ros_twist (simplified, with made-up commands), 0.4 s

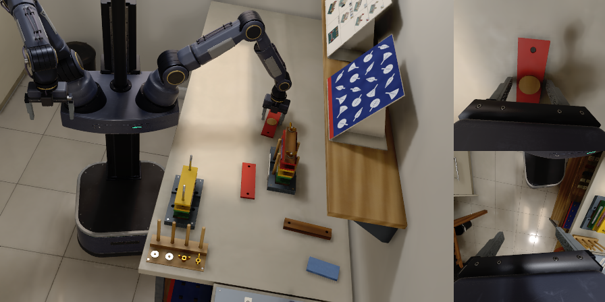R 391 -211 382, 0 0 -100, 0 100 0, 110. L 47 664 21, 1 0 -100, 42 91 0, 72. Base. Camera 1623 23 1535, -66 19 -72, 15 98 13

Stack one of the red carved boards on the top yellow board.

right_twist: {linear: {x: 0.000, y: 0.000, z: 0.000}, angular: {x: 0.00, y: 0.00, z: 0.00}}
right_gripper: {position: 0.110}
left_twist: {linear: {x: 0.001, y: 0.000, z: -0.015}, angular: {x: 0.00, y: 0.01, z: -0.01}}
left_gripper: {position: 0.072}
cmd_vel: {linear: {x: 0.000, y: 0.000}, angular: {z: 0.000}}
